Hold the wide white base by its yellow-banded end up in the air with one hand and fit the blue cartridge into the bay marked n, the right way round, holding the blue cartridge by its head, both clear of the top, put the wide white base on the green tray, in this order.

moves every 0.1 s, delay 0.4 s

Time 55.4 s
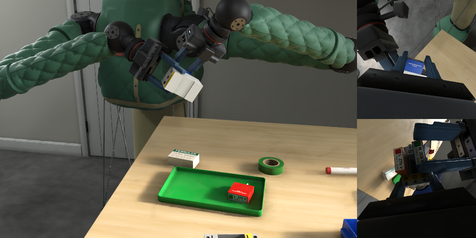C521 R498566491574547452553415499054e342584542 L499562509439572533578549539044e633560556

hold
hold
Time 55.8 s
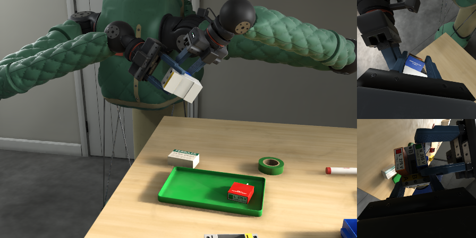C521 R497566489573548450554416498053e342584541 L499562504436570532574545551046e633559556

L499497506495502501500
L498496510492507501500
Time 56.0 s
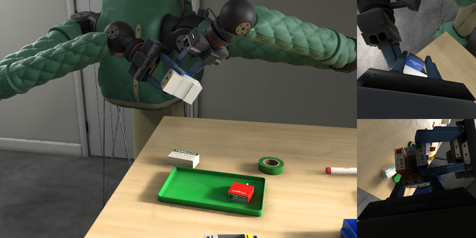C521 R497566488572548450554416497054e342584541 L499562504436570532574544550046e633559556

L498496511490511501500
L498497508491512501500
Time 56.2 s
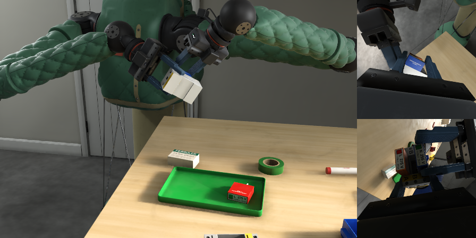C521 R497566489572548450554416497054e342584541 L500562504436570532574544550046e633559556

L499498506493511501500
L499497505
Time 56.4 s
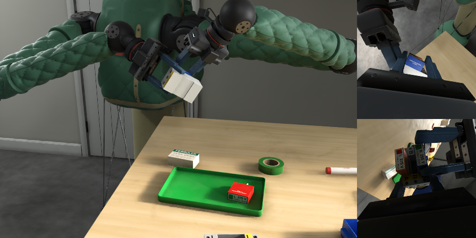C521 R498566490573547451553415499054e342584542 L500562505437571531575546548046e633561556

L498497505498503501500
hold
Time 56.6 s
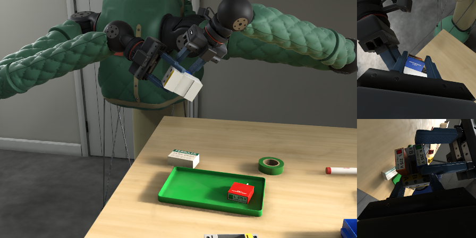C521 R498565492575546453553415500054e341584542 L500562508439573531579549538045e633560556

hold
hold
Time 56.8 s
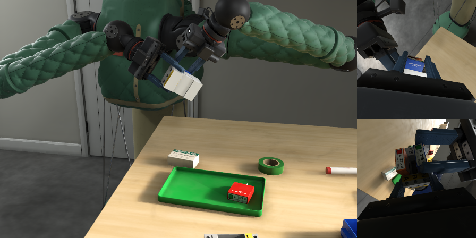C521 R498565492575546453553415500054e341584542 L500562509442575533581550530044e633558555

L500498501500500500500
hold
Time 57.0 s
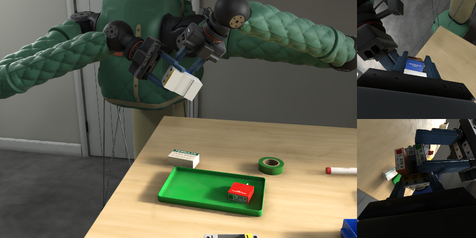C521 R498565492575546453553415501054e341584542 L500562509442575533581551528044e633558555

L499498502
hold
L499498502499500500510
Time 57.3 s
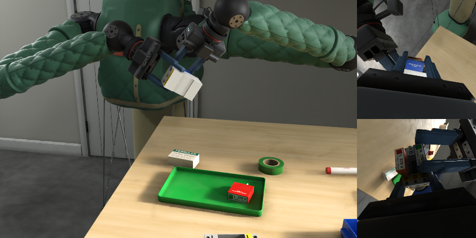C521 R498565493575546453553415501054e341584542 L500562509442575532582551528044e633557555

L499498502
hold
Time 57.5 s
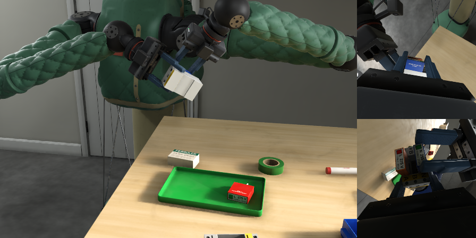C521 R498565492575546453553415501054e341584542 L500562509442575533582551528044e633558555

hold
hold
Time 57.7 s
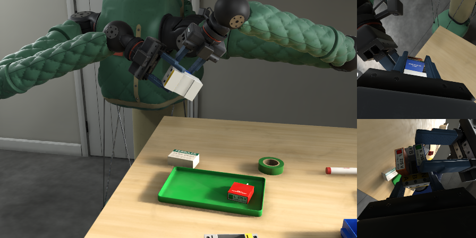C521 R498565492575546453553415501054e341584542 L500562509442575532582551528044e633558555

L502492501500501501500
L507484501
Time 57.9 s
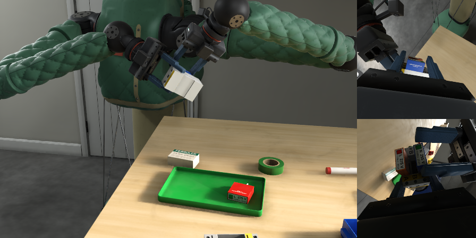C521 R498566492575547453553415501054e341584542 L500562509442575532582551528054e633558555

L514475499
L519468497
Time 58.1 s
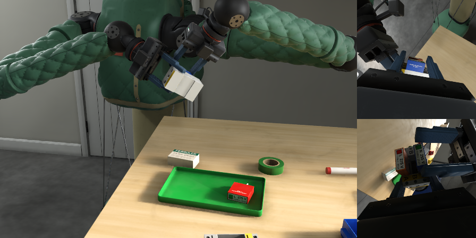C521 R498566492575547453553415501054e342584542 L500562509442575532582551528054e633558555

R500500497503503498500 L523461494
R500503489508506496500 L526455493
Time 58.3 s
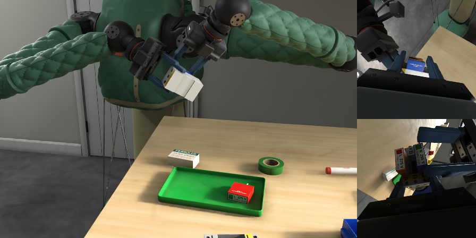C521 R498566492575547453553415501054e342584542 L500560509442575533581551527054e633558555

R501507481514510494500 L524457493
R502509476518513492500 L519464495
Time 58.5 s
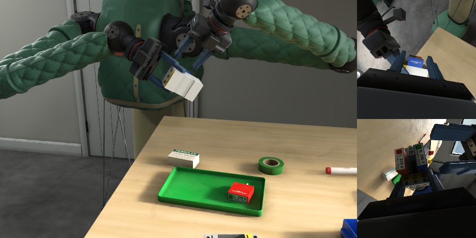C521 R498566492575547453553415501054e342584542 L504554508442575533581552527054e633559556

R503510473521514491500 L512475497
R502509472521515491500
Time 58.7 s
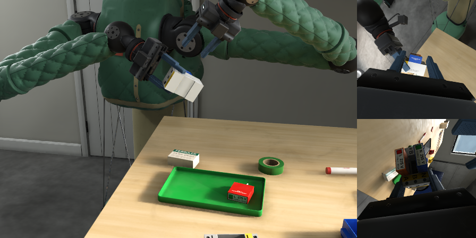C521 R498566491574547453551414496054e342585542 L510545507442575532581552527054e633559556

R502510473521515491500
R502510472521515491500
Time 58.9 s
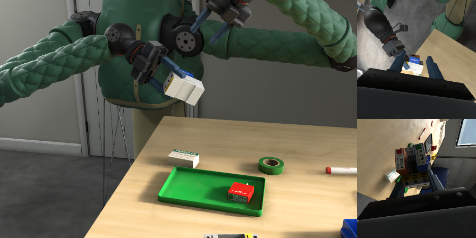C521 R499569486573549452546413481054e345587541 L515537505442575532581552527054e633557555

R503510472521515491500
R503510473520515491500
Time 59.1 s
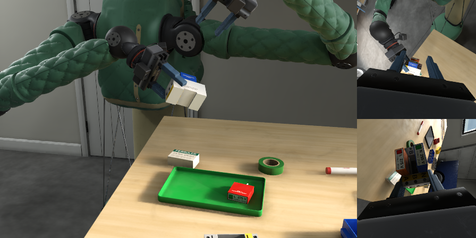C521 R500571479571553453538415462054e349591540 L517532504442575532581552527054e633555555

R503509473521515491500 L499498502
R502510473521515491500
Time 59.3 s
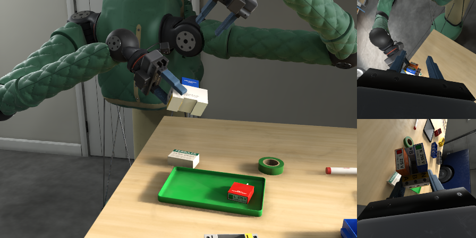C521 R500574473569556454527421445054e354594540 L517533504442575533581551527054e633555555

R502510473521515491500
R503509474520515491500
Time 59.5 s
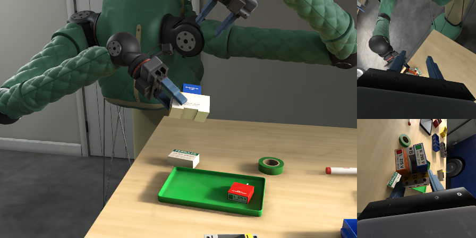C521 R501577466568559456515430430054e359597539 L517533504442575533581551527054e633555555

R503509473520515491500e531508496
R503509474520514491500
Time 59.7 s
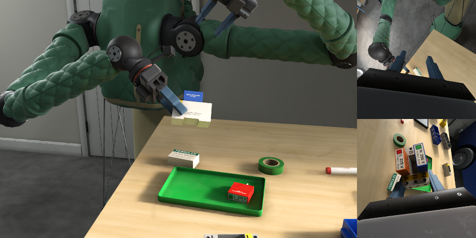C521 R502579460567562458502442418054e364599538 L517533504442575533581551527054e633555555

R503511476519513492500
R502513478517513493500
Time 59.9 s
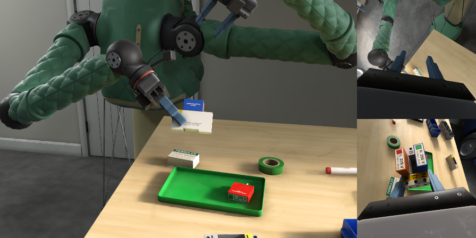C521 R503582453566564461489457410054e369600537 L517533504442575533581551527054e633555555

R502519484513510494500
R501524492507505496500
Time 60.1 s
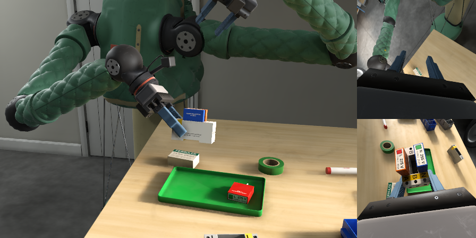C521 R504585447566566464476473407054e375602537 L517533504442575533581551527054e633555555

R500525497502502498500
R499521500500501499500
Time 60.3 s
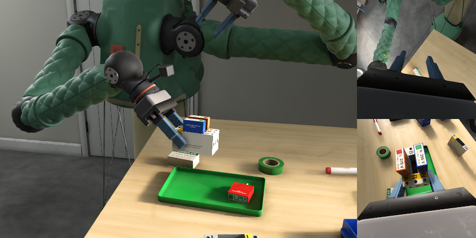C521 R504588441566567467466489407054e380603536 L517533504442575533581551527054e633554555

R499512502
R499503502
